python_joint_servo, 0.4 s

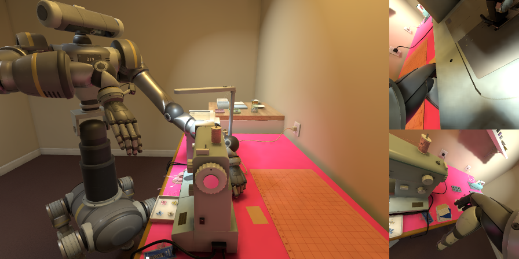R joints 88 34 -87 105 -132 79 -106, 594 -65 1049, 0 0 -100, 100 0 0, 81, tips 13 -10 103, 18 89 104, 3 90 105, -11 90 102, -24 88 86. L joints 43 17 -1 38 40 -56 -57, 641 321 748, -6 8 -99, -84 53 10, 17, tips 14 -18 91, 14 -59 90, 5 -36 62, -8 -34 55, -18 -32 50. Torso joints 288. Camera 1102 -279 1246, -72 63 -29, 66 75 -1
right.servo_j([1.531, 0.598, -1.519, 1.835, -2.301, 1.376, -1.847])
right.gripper.move(0.081)
right.move_thumb(0.013, -0.010, 0.103)
right.move_index(0.018, 0.089, 0.104)
right.move_middle(0.003, 0.090, 0.105)
right.move_ring(-0.011, 0.090, 0.102)
right.move_little(-0.024, 0.088, 0.086)
left.servo_j([0.747, 0.303, -0.016, 0.666, 0.703, -0.970, -0.999])
left.gripper.move(0.017)
left.move_thumb(0.014, -0.018, 0.091)
left.move_index(0.014, -0.059, 0.090)
left.move_middle(0.005, -0.036, 0.062)
left.move_ring(-0.008, -0.034, 0.055)
left.move_little(-0.018, -0.032, 0.050)
torso.move(0.288)

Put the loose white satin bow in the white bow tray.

right.servo_j([1.532, 0.597, -1.518, 1.835, -2.300, 1.377, -1.848])
left.servo_j([0.744, 0.302, -0.018, 0.664, 0.699, -0.967, -0.998])
left.gripper.move(0.011)
left.move_thumb(0.014, -0.023, 0.091)
left.move_index(0.014, -0.055, 0.091)
left.move_middle(0.005, -0.036, 0.063)
left.move_ring(-0.009, -0.034, 0.056)
left.move_little(-0.018, -0.032, 0.049)
